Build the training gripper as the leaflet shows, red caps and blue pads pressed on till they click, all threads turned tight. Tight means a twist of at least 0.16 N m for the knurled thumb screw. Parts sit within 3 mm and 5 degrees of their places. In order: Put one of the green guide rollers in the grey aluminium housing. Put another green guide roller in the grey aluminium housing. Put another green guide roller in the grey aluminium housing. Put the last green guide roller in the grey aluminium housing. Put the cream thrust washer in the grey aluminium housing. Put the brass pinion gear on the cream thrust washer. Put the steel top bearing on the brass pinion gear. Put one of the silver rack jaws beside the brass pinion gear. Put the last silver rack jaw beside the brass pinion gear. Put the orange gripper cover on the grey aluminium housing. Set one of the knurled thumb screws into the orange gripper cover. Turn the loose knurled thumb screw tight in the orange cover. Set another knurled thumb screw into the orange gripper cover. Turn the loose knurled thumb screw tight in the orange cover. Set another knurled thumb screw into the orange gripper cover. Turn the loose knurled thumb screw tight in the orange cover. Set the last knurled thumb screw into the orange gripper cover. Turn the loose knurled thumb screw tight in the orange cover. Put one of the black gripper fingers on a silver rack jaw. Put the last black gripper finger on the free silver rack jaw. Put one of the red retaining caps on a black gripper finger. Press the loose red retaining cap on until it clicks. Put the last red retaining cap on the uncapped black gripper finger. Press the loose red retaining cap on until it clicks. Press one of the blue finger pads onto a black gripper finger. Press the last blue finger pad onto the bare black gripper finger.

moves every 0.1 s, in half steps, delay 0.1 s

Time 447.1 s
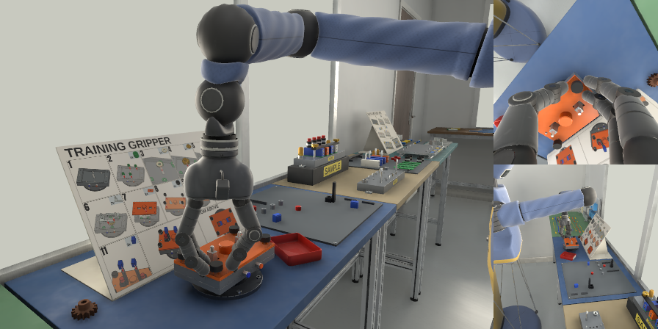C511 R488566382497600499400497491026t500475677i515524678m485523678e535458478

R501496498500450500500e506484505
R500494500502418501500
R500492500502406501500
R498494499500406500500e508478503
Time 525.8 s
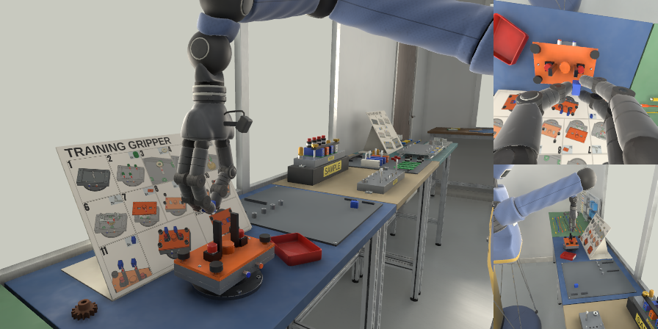C511 R483547400498600495443495418009t500484677i515516678m485516678e550432487

hold
hold
R500498497
R500500497
hold
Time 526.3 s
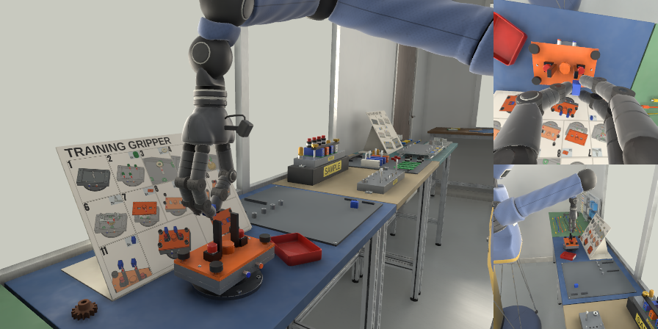C511 R484548400497600495443494418009t500484677i515516678m485516678e550432487

hold
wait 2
R506498492
R514498488503502500500
R519500485
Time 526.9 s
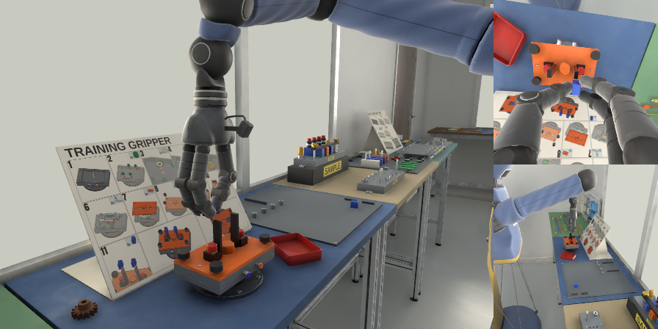C511 R484548400497600495443495418009t500484677i515516678m485516678e550432486

R518500483502502501500
R513504487
R505506494e498500499
R502508497
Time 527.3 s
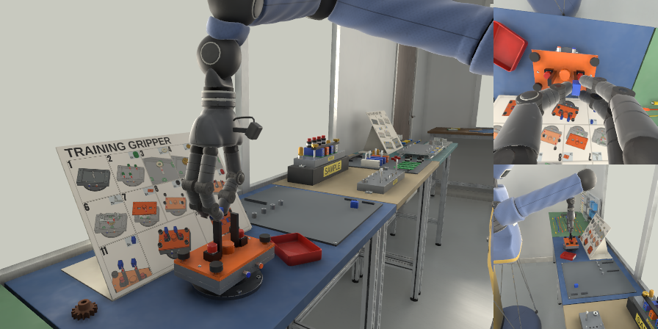C511 R488549397497600496442495419009t500484677i515516678m485516678e550432486

R501510498
R501512498500498500500
R500512497
R501512496500498500500
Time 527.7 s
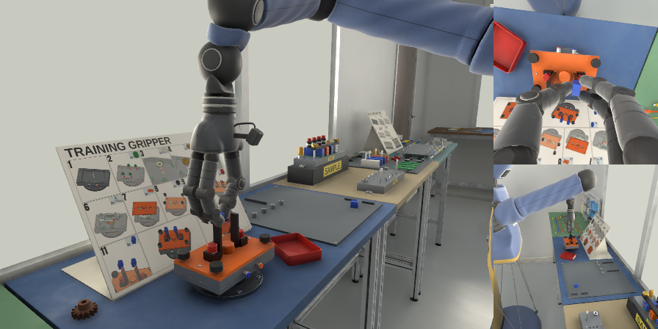C511 R488551398497600496443495418009t500484677i515516678m485516678e549433486

R501510496
hold
R501500498
hold
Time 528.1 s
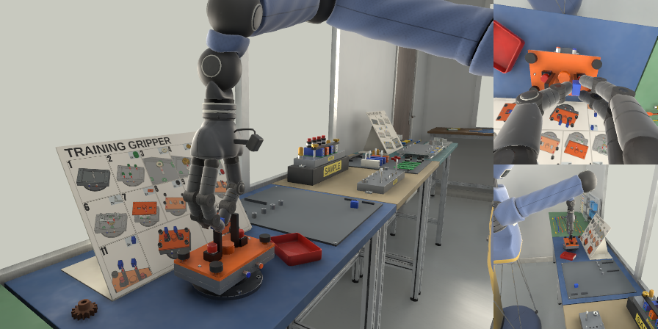C511 R488553397497600496443495418009t500484677i515516678m485516678e549434486

hold
Rt500511496i500492497m500492497
R500500497t500517493i500487495m500487495
R500504497t500520491i500484494m500484494
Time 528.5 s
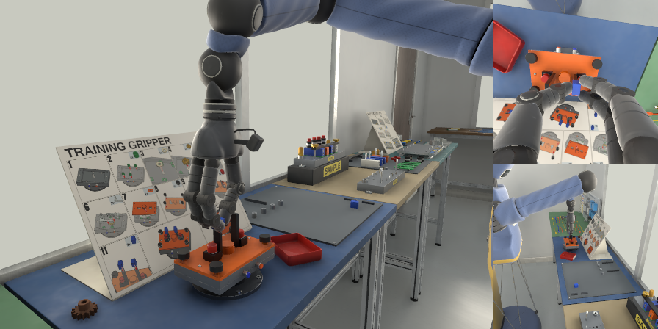C511 R488553398497600496443495418009t500485677i515516678m485515678e549434486

R501508496i500484493
R501510496
R500516497
R500520497
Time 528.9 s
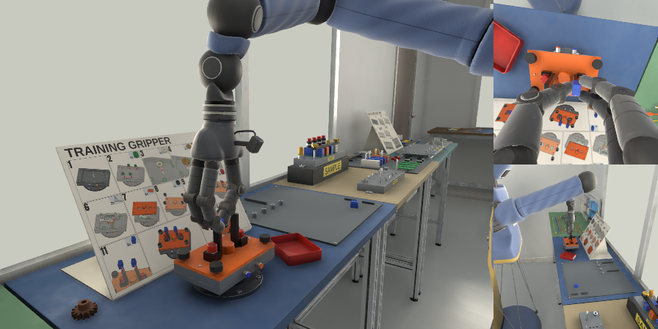C511 R488554398497600496443495418007t500485676i515515677m485515678e548435486

R500520497t500520491i500485494m500484494
R501520498
hold
R501514496
R501508496501500498500
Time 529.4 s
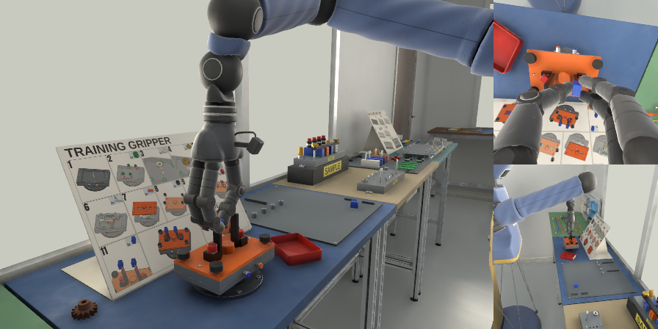C511 R488554398496600496443495418007t500486676i515515677m485515678e548436486

R500504497
R500500497
R502496497
R502494497
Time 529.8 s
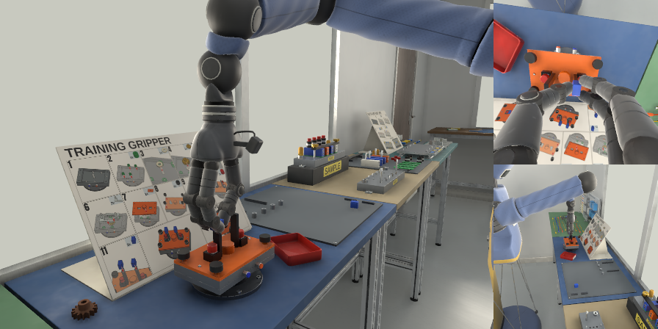C511 R487554397497600496443495418008t500485676i515515677m485515678e548435486

R501490498
R500488497
hold
hold
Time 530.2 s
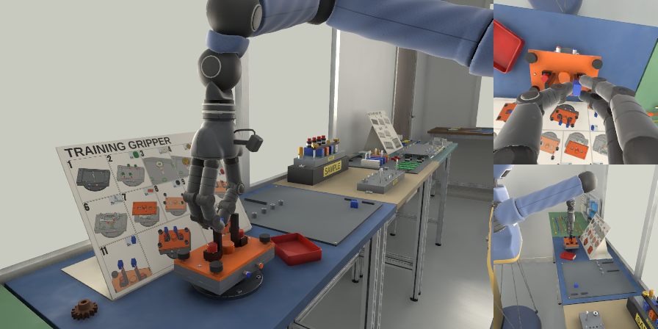C511 R487553397497600496443496418008t500485676i515516678m485516678e548435486

hold
R502494497
R501496498500498500500
R501498498
R501500498500498500500
